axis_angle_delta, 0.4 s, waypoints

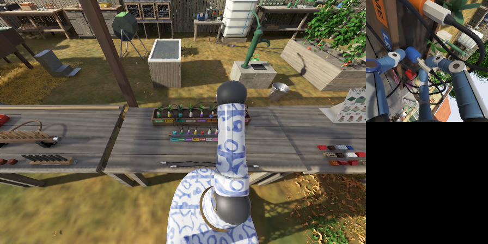R 667 -171 144, 74 -32 -59, 53 -25 81, 35, tips 0 -53 146, 12 -2 142, -11 -2 141. Base. Head 0 51. Camera 16 151 825, 63 0 -78, 0 -100 0

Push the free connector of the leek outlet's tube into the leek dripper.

position: -0.2 0.2 -1.0; rotation: 0.14 0.95 0.27 0.1; gripper: 3.2; thumb: 0.0 0.0 0.0; index: -2.1 -0.1 -1.1; middle: 2.0 -0.2 -1.1
base: 0.0 0.0 0.0
head: 0.1 0.0
